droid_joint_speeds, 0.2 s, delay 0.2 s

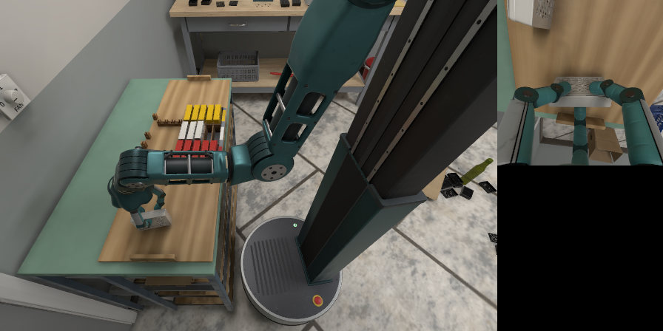R joints -1 10 92 -20 -67 -149, 498 -23 924, 0 0 -100, -89 46 0, 32, tips 0 -24 152, 21 12 152, -21 12 153. Torso joints 832. Base. Camera 259 310 1505, -9 -61 -78, -99 15 -1

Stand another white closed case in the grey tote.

[0.02, 0.02, 0.29, 0.00, -0.32, -0.05, 0.90, 0.000, 0.000, 0.000, 0.000, 0.000, 0.000, 0.000, 0.000, 0.000, 0.000, 0.000, 0.000, 0.00]
